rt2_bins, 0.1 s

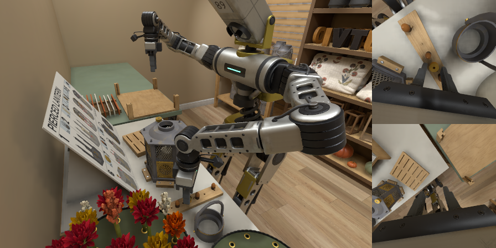R 307 -349 313, 0 0 -100, -48 -88 0, 45. L 426 198 42, 0 0 -100, 68 73 0, 34. Base. Camera 654 588 546, -43 -76 -48, -87 49 0

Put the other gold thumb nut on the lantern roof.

0 128 128 128 128 128 128 150 128 128 128 128 128 128 177 128 128 128
